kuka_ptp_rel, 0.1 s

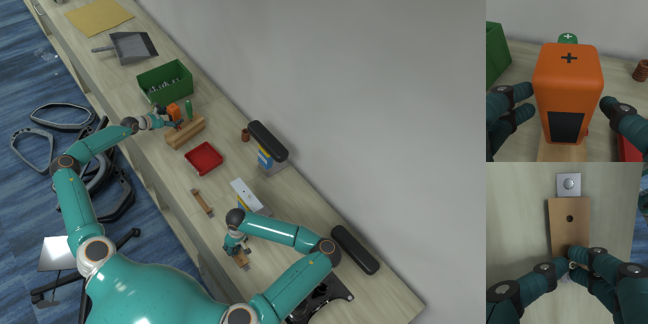R joints 107 54 -78 124 87 -84 -57, 387 -77 35, -1 0 -100, -87 49 1, 0, tips 0 -7 145, 12 9 147, -12 9 147. L joints 108 83 -94 74 -56 13 -111, 770 397 173, 85 -26 -46, -30 -95 -1, 62, tips 0 40 145, 12 -39 147, -12 -39 146. Torso joints 376. Base. Camera -114 -312 1355, 54 23 -81, 41 -91 1

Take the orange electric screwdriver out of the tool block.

R: PTP_REL {A1 1.13, A2 0.38, A3 0.42, A4 0.15, A5 1.46, A6 -0.37, A7 -0.04}
L: PTP_REL {A1 -0.12, A2 -0.04, A3 0.06, A4 -0.04, A5 0.05, A6 -0.02, A7 -0.08}
L: GRIP(62.1)
